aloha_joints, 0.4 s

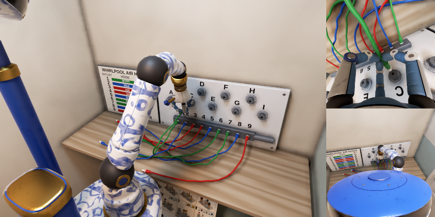R joints 29 27 39 95 -22 56 -17, 568 0 1074, 17 -1 -99, 82 56 14, 5, tips 0 -10 133, 11 6 133, -9 3 134. Torso joints 580. Base. Camera -284 -413 1655, 73 46 -50, 49 -87 -7
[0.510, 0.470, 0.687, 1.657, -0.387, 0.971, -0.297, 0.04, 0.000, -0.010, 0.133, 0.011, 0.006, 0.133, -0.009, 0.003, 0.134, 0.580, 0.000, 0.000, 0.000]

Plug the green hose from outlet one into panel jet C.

[0.489, 0.509, 0.680, 1.594, -0.405, 0.987, -0.317, 0.00, 0.000, -0.005, 0.130, 0.002, 0.002, 0.128, 0.000, 0.000, 0.127, 0.580, 0.000, 0.000, 0.000]
